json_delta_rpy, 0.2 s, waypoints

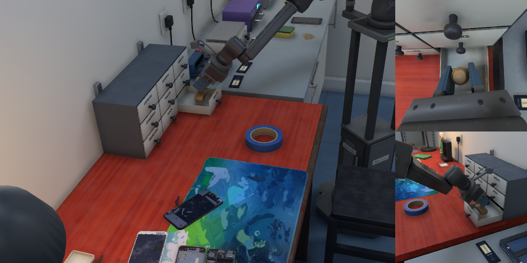R 710 -95 84, 53 -40 -74, -60 -80 0, 30. Camera 1297 1227 855, -32 -77 -56, -90 44 -8

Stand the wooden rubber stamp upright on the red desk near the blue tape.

{"arm": {"position": {"x": -15.2, "y": 17.9, "z": 38.0}, "rotation": {"roll": 0.0, "pitch": 0.1, "yaw": 0.0}, "grip": 0.00}}
